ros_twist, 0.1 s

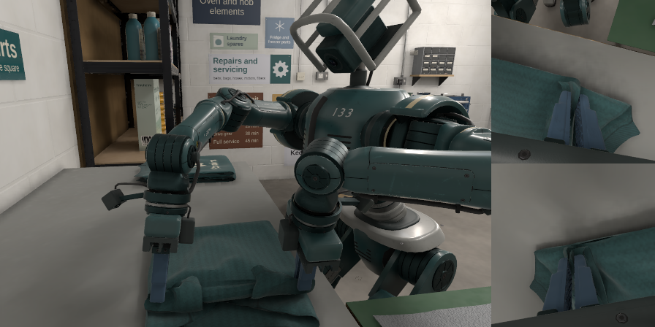R 553 180 841, 19 20 -96, -25 -93 -25, 6. L 337 245 843, -7 -26 -96, 26 93 -27, 8. Base. Camera 618 638 1153, -40 -88 -24, -91 42 0

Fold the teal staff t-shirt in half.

right_twist: {linear: {x: 0.001, y: 0.004, z: 0.001}, angular: {x: 0.00, y: 0.00, z: 0.04}}
right_gripper: {position: 0.046}
left_twist: {linear: {x: 0.000, y: 0.000, z: 0.000}, angular: {x: 0.00, y: 0.00, z: 0.00}}
left_gripper: {position: 0.048}
cmd_vel: {linear: {x: 0.000, y: 0.000}, angular: {z: 0.00}}
